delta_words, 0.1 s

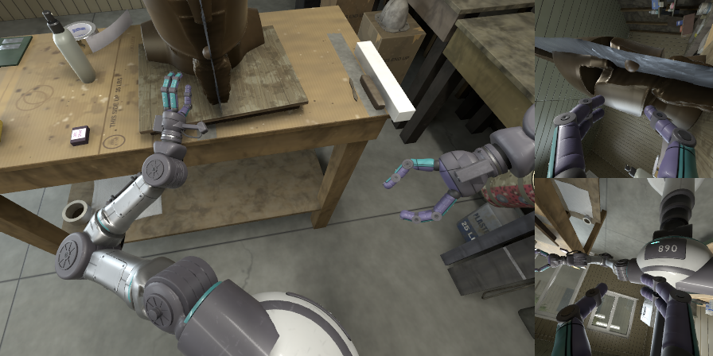R 177 326 169, -77 63 -14, 42 33 -85, 33, tips 0 -23 96, 8 22 97, -8 22 96. L -164 349 428, 15 -45 88, 16 89 43, 41, tips 0 27 96, 8 -25 97, -8 -25 97. Camera 523, 0 85 53, 100 0 0

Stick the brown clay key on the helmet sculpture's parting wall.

R right 0 open 1t500500500i500500500m500500500 L left 7 down 3 near 10 tipaway 0 close 1t500499500i500500500m500500500
